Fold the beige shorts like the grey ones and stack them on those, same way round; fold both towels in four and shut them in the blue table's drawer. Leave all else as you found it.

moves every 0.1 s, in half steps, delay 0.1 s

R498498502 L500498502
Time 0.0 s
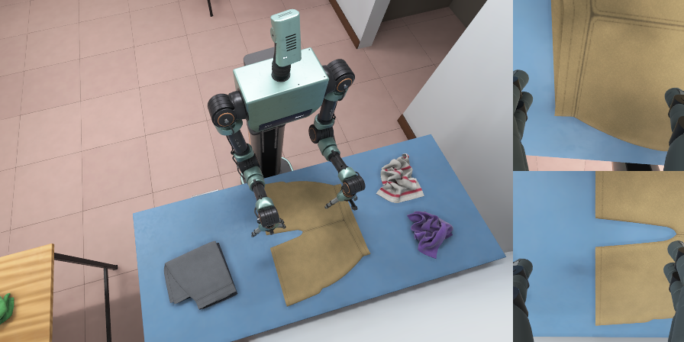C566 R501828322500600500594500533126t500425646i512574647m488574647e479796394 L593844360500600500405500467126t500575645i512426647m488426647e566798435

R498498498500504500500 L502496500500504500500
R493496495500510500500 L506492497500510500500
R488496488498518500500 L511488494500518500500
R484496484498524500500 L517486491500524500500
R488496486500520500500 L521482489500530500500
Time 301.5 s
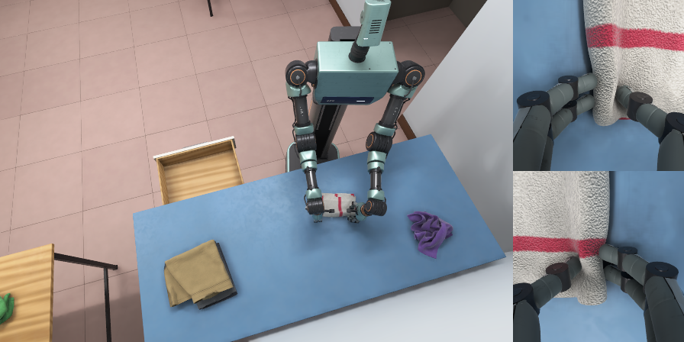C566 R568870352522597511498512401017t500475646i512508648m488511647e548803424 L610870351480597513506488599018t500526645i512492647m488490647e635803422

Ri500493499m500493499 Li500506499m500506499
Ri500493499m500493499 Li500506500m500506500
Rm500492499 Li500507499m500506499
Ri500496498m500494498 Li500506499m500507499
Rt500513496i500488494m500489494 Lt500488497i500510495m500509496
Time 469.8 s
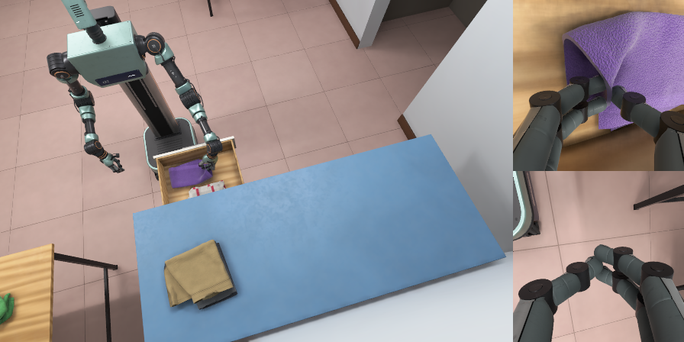C566 R266908438529594482520476405000t500495644i512504647m488503647e226838523 L408897434464593489409463481000t500519644i512501645m488501644e393823508

L500498502
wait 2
L500498502
L499500504500500502500
L499504508
L499506510503500504500
L500508512
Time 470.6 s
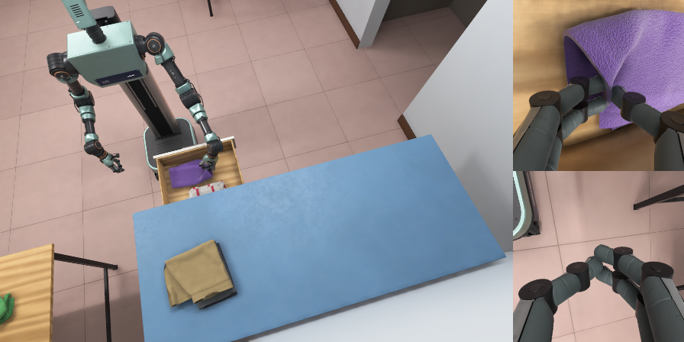C566 R266908438529594482520476405000t500495644i512504647m488503647e226838523 L408898434464593489409462481000t500519644i512501645m488501644e393823509

L501506510503500504500
L500508512
L501506510500500502500
L499506508500500502500
L499504506
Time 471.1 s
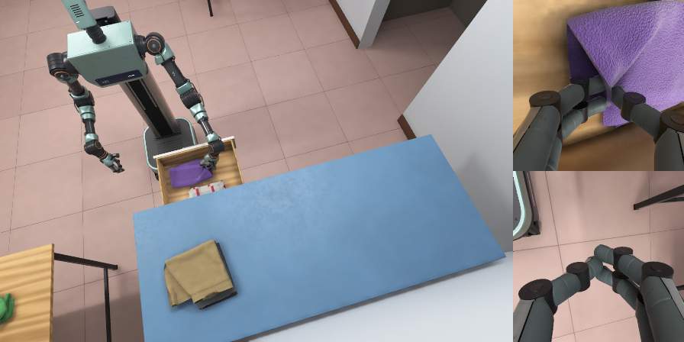C566 R266908438529594482520476405000t500495644i512504647m488503647e226838523 L408901437461592491411460480000t500519644i512501645m488501644e394822508

L499500504
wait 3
Lt500477489i500514492m500512493
Lt500489495i500497498m500496499
Lt500505500i500480501m500478502
Lt500511501i500474502m500474503
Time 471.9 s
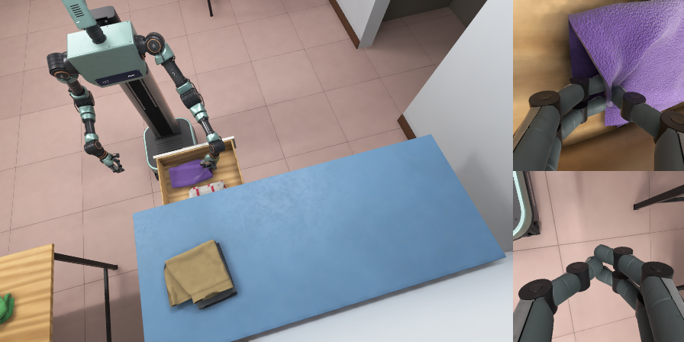C566 R266908438529594482520476405000t500495644i512504647m488503647e226838523 L408901437461591491411460480001t500518644i512500645m488500644e394823509

Lt500514502i500474502m500475502
Lt500508501i500485501m500486501
Li500494500m500495500
Lm500499500
L500498502
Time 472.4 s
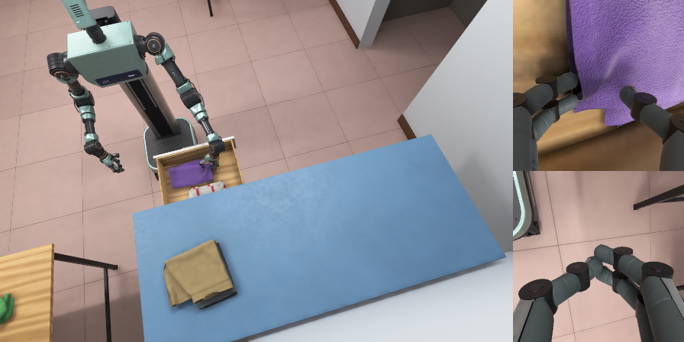C566 R266908438529594482520476405000t500495644i512504647m488503647e226838523 L408901437461591491411460480041t500530645i512472647m488472646e394823509

L502498502502500498500t500499500
L504496501501500496500
L505496503501500492500
L507496505503500490500
L509494505503500490500
L510490503501500492500
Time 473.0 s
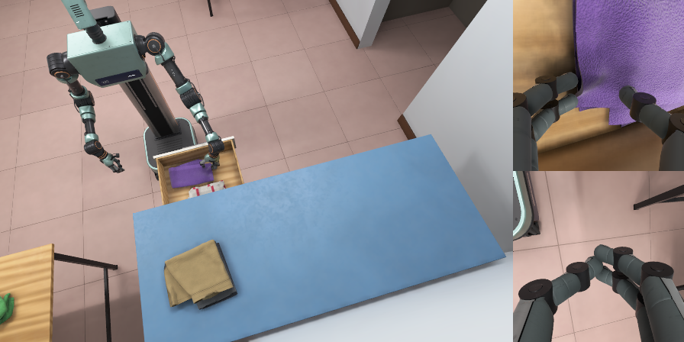C566 R266908438529594482520476405000t500495644i512504647m488503647e226838523 L410901438466594493409465479040t500529645i512472646m488472646e393824510

L511490505501500492500
L509486505503500490500
L507482505503500490500
L505476503503500490500
L505470503502500488500
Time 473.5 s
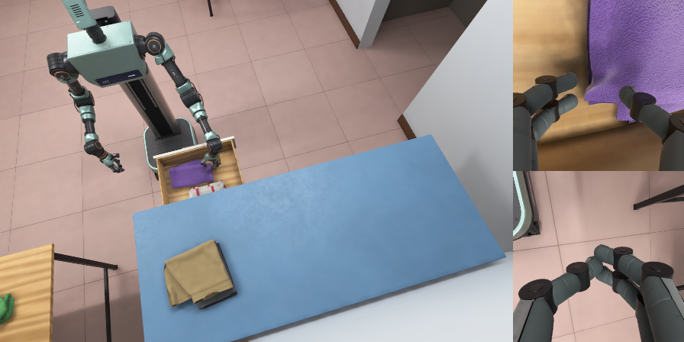C566 R266908438529594482520476405000t500495644i512504647m488503647e226838523 L412898439473596494406473479040t500529645i512472646m488472646e392825511

L502464502502500486500
L500456502504500485500
L498462500503500490500
L498478500
hold
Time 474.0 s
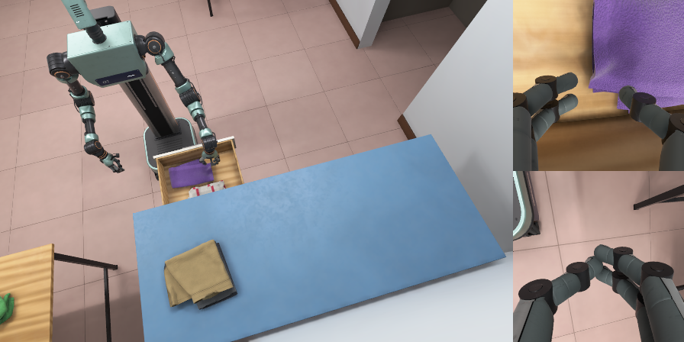C566 R266908438529594482520476405000t500495644i512504647m488503647e226838523 L413889439484599496404484478040t500529645i512472646m488472646e391827514

hold
hold
L500502498
L497506494502500498500
L494512489502498498500
